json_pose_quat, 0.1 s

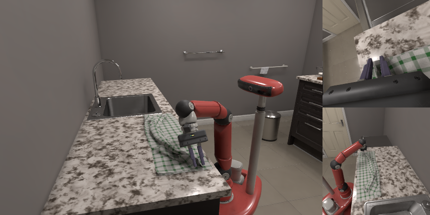R 490 36 943, 34 47 -82, 64 -75 -17, 21. Camera 1134 317 1415, -77 -54 -33, -57 82 -3
{"arm": {"position": [0.490, 0.036, 0.943], "rotation": [0.178, -0.903, -0.304, -0.246], "gripper": 0.021}}

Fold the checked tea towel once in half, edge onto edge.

{"arm": {"position": [0.485, 0.042, 0.956], "rotation": [0.171, -0.902, -0.314, -0.241], "gripper": 0.006}}
